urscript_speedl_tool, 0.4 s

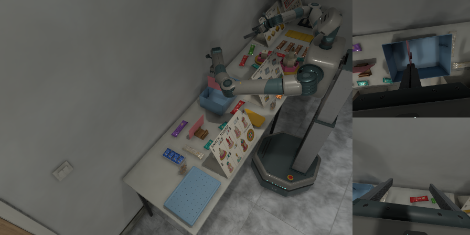R 487 1173 1845, -60 64 48, 63 1 78, 128. L 186 1329 1472, 4 100 -3, 59 0 81, 2. Base. Camera 1560, -8 76 64, 99 10 0

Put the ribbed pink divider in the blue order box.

speedl(in_tool([0.000, 0.000, 0.000, 0.00, 0.00, 0.00]), a=5) # right
rq_move(0) # right
speedl(in_tool([0.010, 0.000, 0.023, -0.01, -0.01, 0.00]), a=5) # left
rq_move(255) # left
set_base([0.000, 0.000, 0.000])
